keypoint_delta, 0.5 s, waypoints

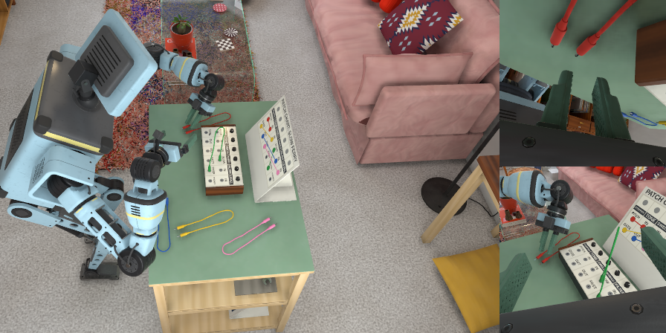R -138 1238 1017, 38 27 88, 91 -29 -30, 110. L -126 1544 1341, -46 75 -48, 73 0 -69, 22. Base. Camera 2350, 7 81 59, 100 -8 0

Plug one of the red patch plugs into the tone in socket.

L496544501506498496504498493
